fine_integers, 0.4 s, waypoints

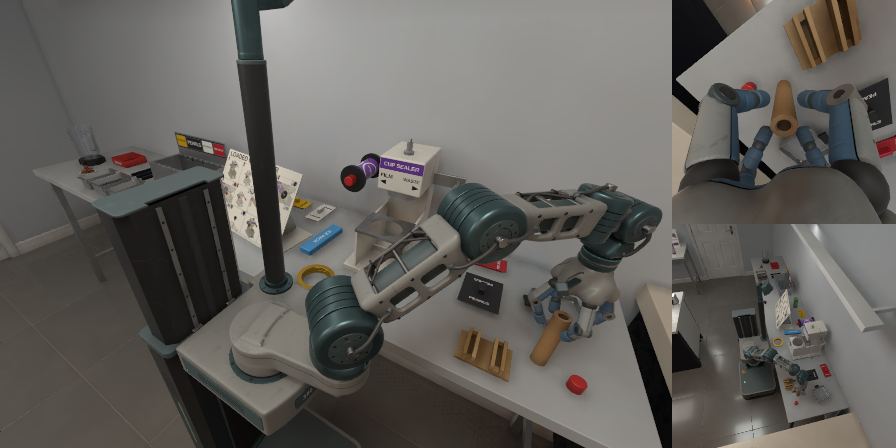R 578 366 138, 0 0 -100, -27 96 0, 58, tips 0 -38 157, 37 0 158, 0 39 157, -37 0 157. Base. Camera 389 -278 647, -44 73 -52, 85 52 2
57754,36641,13801,4285,-31084,13,5754,0,-3775,15698,3711,0,15751,0,3880,15714,-3745,0,15745,0,0,0

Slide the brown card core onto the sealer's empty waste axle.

57778,36622,10354,4281,-31098,-6,4544,0,-3123,15696,2913,0,15748,0,3242,15711,-2947,0,15743,0,0,3
